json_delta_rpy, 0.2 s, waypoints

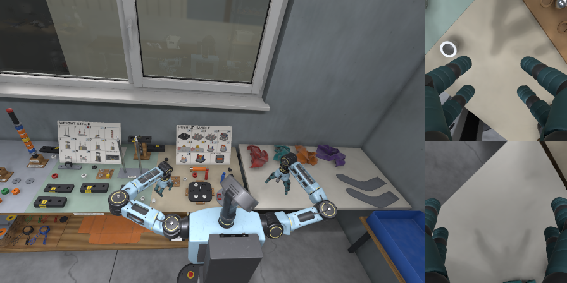R 378 -381 207, -1 0 -100, 65 76 0, 112, tips 19 -66 131, 19 66 131, -19 66 131, -19 -66 131. L 437 316 72, 8 8 -99, 74 -67 1, 50, tips 19 33 131, 19 -33 131, -19 -33 131, -19 33 131. Base. Camera -457 186 1236, 76 -12 -64, -7 -99 10

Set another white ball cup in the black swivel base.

{"right": {"position": {"x": 0.0, "y": -0.1, "z": -0.1}, "rotation": {"roll": -0.1, "pitch": 0.0, "yaw": 0.0}, "thumb": {"thumb_x": 0.0, "thumb_y": 0.1, "thumb_z": 0.0}, "index": {"index_x": 0.0, "index_y": -0.1, "index_z": 0.0}, "middle": {"middle_x": 0.0, "middle_y": -0.1, "middle_z": 0.0}, "ring": {"ring_x": 0.0, "ring_y": 0.1, "ring_z": 0.1}}, "left": {"position": {"x": -20.8, "y": 59.9, "z": -11.8}, "rotation": {"roll": 4.7, "pitch": -3.5, "yaw": 9.1}, "thumb": {"thumb_x": 0.0, "thumb_y": 0.1, "thumb_z": 0.0}, "index": {"index_x": 0.0, "index_y": -0.1, "index_z": -0.1}, "middle": {"middle_x": 0.0, "middle_y": -0.1, "middle_z": -0.1}, "ring": {"ring_x": 0.0, "ring_y": 0.4, "ring_z": -0.1}}, "base": {"forward": 0.0, "left": 0.3, "turn_left": 0.0}}
